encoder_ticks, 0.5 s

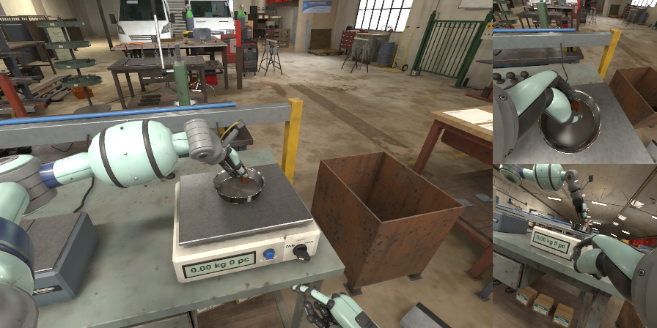R joints 40 39 -81 111 -137 6 -158, 400 67 41, 1 67 -74, 49 64 59, 0, tips 33 78 95, 29 109 121, 6 40 64, -10 38 59. L joints 57 70 -56 118 43 -73 111, 582 350 207, 39 -39 -83, -62 -78 8, 16, tips 14 -30 124, 21 -61 125, 4 -61 125, -12 -56 122. Torso joints 491. Camera 126 48 578, 71 45 -54, 53 -85 -1
2509,2494,1126,3313,488,2113,249,0,33,78,95,29,109,121,6,40,64,-10,38,59,2694,2848,1416,3386,2542,1222,3315,16,14,-30,124,21,-61,125,4,-61,125,-12,-56,122,491

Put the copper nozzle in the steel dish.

2509,2494,1127,3313,488,2113,249,0,33,78,94,29,109,121,6,41,64,-10,38,59,2664,2840,1405,3373,2507,1247,3333,17,14,-29,124,21,-62,125,4,-62,125,-12,-56,122,491
